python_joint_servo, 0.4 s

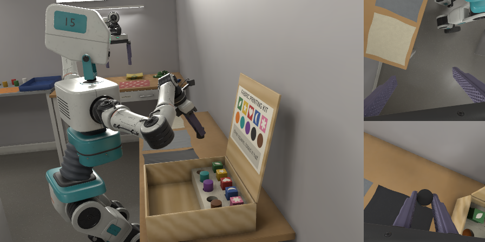R joints 105 89 -79 140 -96 91 60, 384 -350 167, 49 -8 -87, -17 -99 -1, 33. L joints 167 49 -137 82 -49 115 -68, 363 380 378, -1 0 -100, -100 0 1, 128. Torso joints 267. Base. Camera -351 -1337 642, 52 79 -33, 82 -56 -5
right.servo_j([1.834, 1.551, -1.386, 2.445, -1.675, 1.592, 1.044])
right.gripper.move(0.033)
left.servo_j([2.921, 0.851, -2.400, 1.427, -0.856, 2.013, -1.188])
left.gripper.move(0.128)
torso.move(0.267)
base.move(0.000, 0.000, 0.000)

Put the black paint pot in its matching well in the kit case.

right.servo_j([1.923, 1.844, -1.407, 2.448, -1.631, 1.614, 0.816])
right.gripper.move(0.027)
left.servo_j([2.921, 0.851, -2.400, 1.429, -0.857, 2.012, -1.187])
